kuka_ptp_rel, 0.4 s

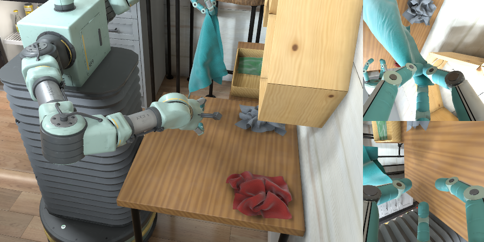R joints 94 58 -102 111 -68 46 -39, 481 -132 159, 12 77 -63, -44 -53 -73, 40, tips 0 -28 147, 24 14 147, -24 14 147. L joints 113 33 -65 112 -134 126 86, 482 102 419, 55 -17 -82, 58 78 22, 0, tips 0 5 148, 6 -4 148, -8 -6 149. Torso joints 261. Base. Camera 622 -1022 846, -16 77 -62, 98 21 0

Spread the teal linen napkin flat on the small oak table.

R: GRIP(40.7)
L: PTP_REL {A1 -3.04, A2 1.79, A3 3.40, A4 -1.28, A5 5.69, A6 -5.01, A7 -10.02}
L: GRIP(12.7)
